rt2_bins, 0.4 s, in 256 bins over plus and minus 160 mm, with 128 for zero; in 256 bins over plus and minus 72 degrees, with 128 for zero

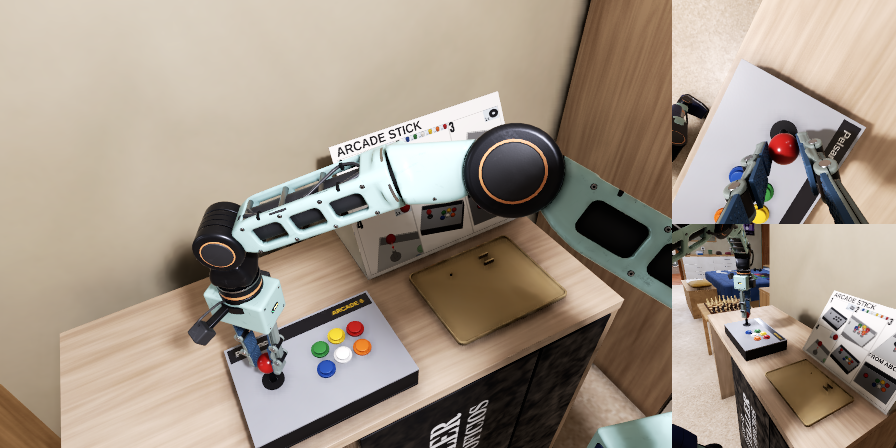R 354 565 124, 0 0 -100, 53 85 0, 33. Base. Camera -114 461 817, 74 -6 -67, -17 -98 -10

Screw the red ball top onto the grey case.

0 128 128 128 128 128 45 208 128 128 128
